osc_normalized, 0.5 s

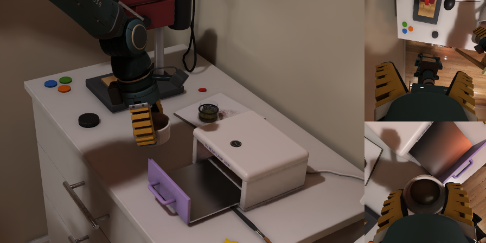R 652 -165 108, 20 -16 -97, -61 -79 0, 68. L 569 131 372, 0 0 -100, 0 -100 0, 87. Camera 167 -1030 751, 46 71 -53, 85 -52 3

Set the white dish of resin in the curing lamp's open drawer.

[0.161, -0.469, -0.022, -0.002, 0.006, 0.566, -0.22, 0.000, 0.000, 0.000, 0.000, 0.000, 0.000, -1.00]
